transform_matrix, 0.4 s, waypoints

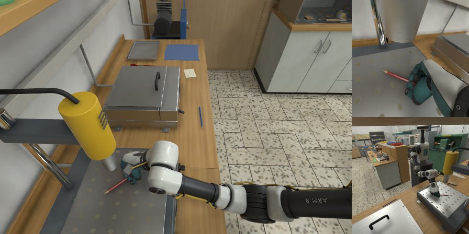R 630 -345 94, 31 29 -91, 69 -73 0, 0, tips 18 36 106, 19 53 108, 7 45 65, -10 42 58, -21 41 53. Camera 432 -49 718, 5 -69 -72, -100 -5 -2
matrix: 0.658 0.688 0.305 0.630 0.623 -0.725 0.292 -0.345 0.422 -0.002 -0.906 0.094; gripper: 0.000; thumb: 0.018 0.036 0.106; index: 0.019 0.053 0.108; middle: 0.007 0.045 0.065; ring: -0.010 0.042 0.058; little: -0.021 0.041 0.053

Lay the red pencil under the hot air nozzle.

matrix: 0.658 0.688 0.306 0.629 0.623 -0.725 0.292 -0.344 0.423 -0.002 -0.906 0.088; thumb: 0.019 0.040 0.104; index: 0.020 0.049 0.106; ring: -0.010 0.042 0.057
